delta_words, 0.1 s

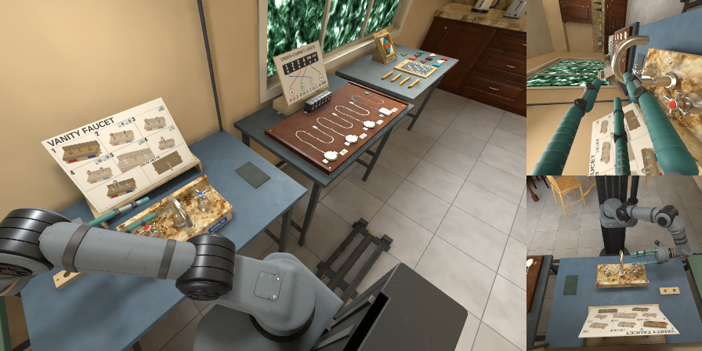R -344 541 364, 70 16 69, 43 69 -59, 51. Base. Camera 808, 0 74 67, 100 0 0

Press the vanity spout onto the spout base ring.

R left 6 up 11 near 6 tipnear 2 tipleft 2
